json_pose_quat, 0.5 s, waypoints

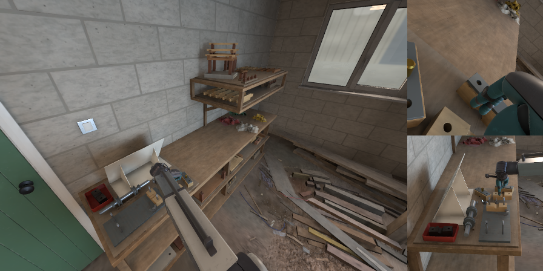R 702 -164 868, 1 0 -100, 17 -98 0, 67, tips 15 7 122, 24 89 123, 6 88 123, -8 32 78, -18 32 70. Base. Camera 24 115 1685, 66 -53 -53, -62 -78 0
{"arm": {"position": [0.702, -0.164, 0.868], "rotation": [0.001, 0.996, 0.087, 0.003], "gripper": 0.067, "thumb": [0.015, 0.007, 0.122], "index": [0.024, 0.089, 0.123], "middle": [0.006, 0.088, 0.123], "ring": [-0.008, 0.032, 0.078], "little": [-0.018, 0.032, 0.070]}, "base": [0.000, 0.000, 0.000]}

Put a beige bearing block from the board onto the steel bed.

{"arm": {"position": [0.701, -0.161, 0.838], "gripper": 0.041, "thumb": [0.015, 0.019, 0.122], "index": [0.023, 0.075, 0.123], "middle": [0.006, 0.073, 0.123]}}
